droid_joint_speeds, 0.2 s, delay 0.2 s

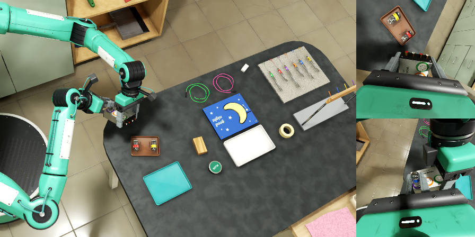R joints 71 22 -70 117 39 -81 -154, 584 54 1018, 63 39 -67, 74 -57 37, 20. L joints 66 18 -50 85 -103 93 -161, 657 6 988, 2 -49 -87, -60 -70 38, 75. Torso joints 601. Camera 666 -633 2340, 12 44 -89, 98 7 17

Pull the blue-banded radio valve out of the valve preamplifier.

[0.11, -0.11, -0.14, -0.01, -0.12, -0.25, -0.18, 1.00, 0.00, 0.00, 0.00, -0.01, 0.00, 0.00, -0.01, 0.50, 0.002]
